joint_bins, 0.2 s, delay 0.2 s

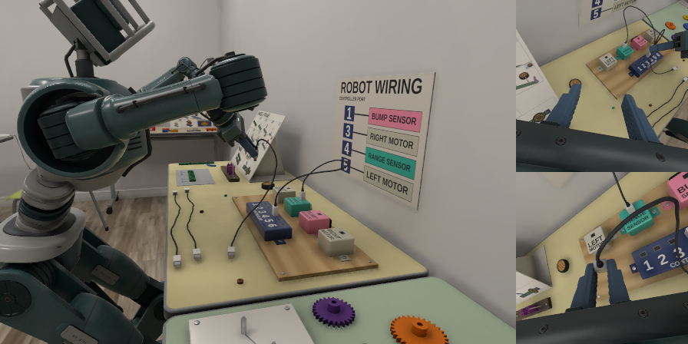R joints 107 20 -94 119 -117 79 -59, 445 25 192, 63 21 -75, -15 -91 -38, 15. L joints 117 94 -84 112 -55 75 -25, 397 343 320, 51 -60 -62, -76 -65 0, 56. Torso joints 262. Base. Camera 221 -890 359, 25 94 -24, 97 -25 1

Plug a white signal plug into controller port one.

128 125 115 125 125 130 108 0 128 128 128 128 128 128 128 129 128 128 128 128
